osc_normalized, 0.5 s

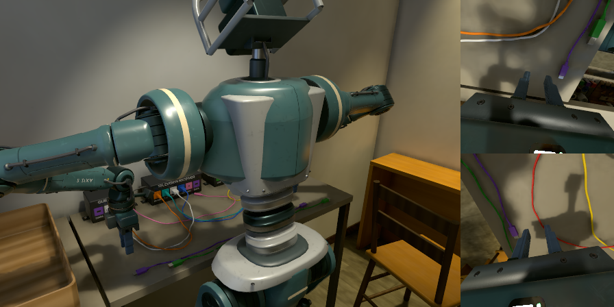R 264 -384 54, 0 -1 -100, 100 1 0, 30. L 260 262 54, 0 0 -100, -100 0 0, 30. Base. Camera -525 467 609, 77 -54 -34, -58 -82 1

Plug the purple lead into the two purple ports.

[0.000, 0.000, 0.000, 0.000, 0.000, 0.000, 0.46, -0.001, -0.001, 0.003, 0.000, 0.000, 0.000, 0.46, -0.268, -0.061, 0.000]
